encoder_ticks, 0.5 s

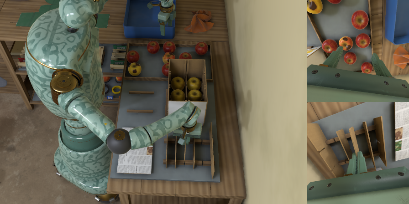R joints 91 46 -87 83 119 -106 -17, 554 -300 132, -1 1 -100, -100 7 1, 2. L joints 100 68 -87 110 130 -114 57, 452 346 205, 1 -1 -100, 39 92 -1, 76. Torso joints 308. Base. Camera 483 -1120 1454, -5 61 -79, 100 5 -2
3080,2576,1061,2989,3402,846,1860,2,3182,2818,1061,3297,3525,748,2693,76,308,0,0,2048

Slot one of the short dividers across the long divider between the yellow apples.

3252,2529,1006,2996,3575,729,2207,0,3181,2818,1061,3297,3525,748,2693,76,308,0,0,2048
